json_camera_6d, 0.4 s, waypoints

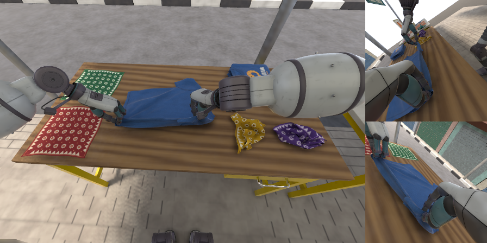R 69 -27 613, 0 55 83, -43 -75 50, 0, tips 22 51 151, 30 70 154, 6 65 152. L -301 -6 637, -1 55 83, -99 11 -9, 0, tips 22 -52 150, 30 -70 154, 7 -66 152. Base. Head 0 56. Camera 1407, 0 -56 -83
{"right": {"position": [0.069, -0.027, 0.613], "rotation": [-0.904, 0.355, -0.238, -0.427, -0.753, 0.501], "gripper": 0.000, "thumb": [0.022, 0.051, 0.151], "index": [0.030, 0.070, 0.154], "middle": [0.006, 0.065, 0.152]}, "left": {"position": [-0.301, -0.006, 0.637], "rotation": [0.144, 0.827, -0.543, -0.990, 0.115, -0.088], "gripper": 0.000, "thumb": [0.022, -0.052, 0.150], "index": [0.030, -0.070, 0.154], "middle": [0.007, -0.066, 0.152]}, "base": [0.000, 0.000, 0.000], "head": [-0.001, 0.977]}

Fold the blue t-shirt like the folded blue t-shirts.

{"right": {"position": [0.068, 0.008, 0.608], "rotation": [-0.904, 0.355, -0.239, -0.428, -0.750, 0.505], "gripper": 0.000, "thumb": [0.025, 0.072, 0.142], "index": [0.029, 0.053, 0.147], "middle": [0.006, 0.062, 0.150]}, "left": {"position": [-0.301, 0.018, 0.630], "rotation": [0.143, 0.825, -0.546, -0.990, 0.115, -0.086], "gripper": 0.000, "thumb": [0.024, -0.069, 0.143], "index": [0.030, -0.055, 0.148], "middle": [0.007, -0.063, 0.150]}, "base": [0.000, 0.000, 0.000], "head": [-0.001, 0.977]}
